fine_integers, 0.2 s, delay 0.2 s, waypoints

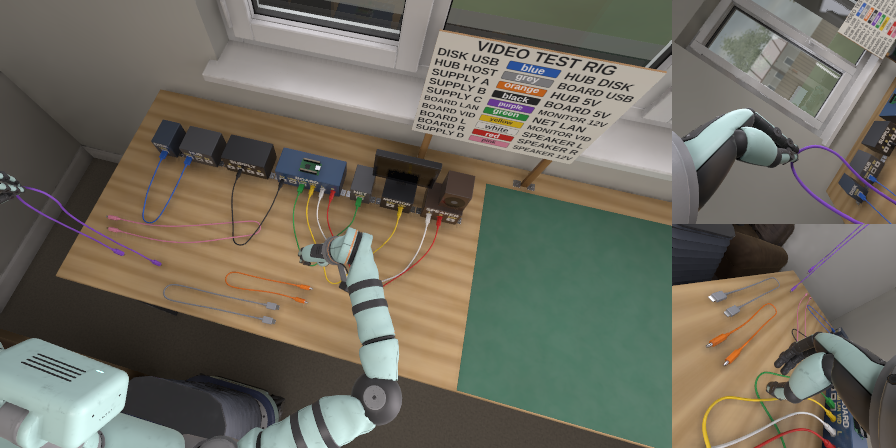R 599 -262 849, 6 0 -100, -1 100 0, 20, tips 13 23 104, 20 56 105, 6 56 106. L 502 240 1196, 62 -1 -78, -75 28 -60, 0, tips 13 -34 105, 20 -38 104, 6 -40 106. Base. Camera 344 -395 1792, 36 11 -93, 26 -97 -1
59863,-26212,84928,-151,30785,-13,1988,1267,2341,10436,1987,5610,10542,561,5567,10557,50161,24001,119573,-15301,20478,-5389,0,1282,-3376,10534,1954,-3832,10425,646,-3982,10579,0,0,0

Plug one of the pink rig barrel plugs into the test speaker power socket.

59827,-26268,84946,-153,30785,-24,2002,1261,2266,10426,1983,5634,10529,562,5641,10538,50288,19606,114345,-15827,21175,-4706,25,1390,-4648,10107,1861,-3623,10357,485,-3394,10289,-26,13,-1
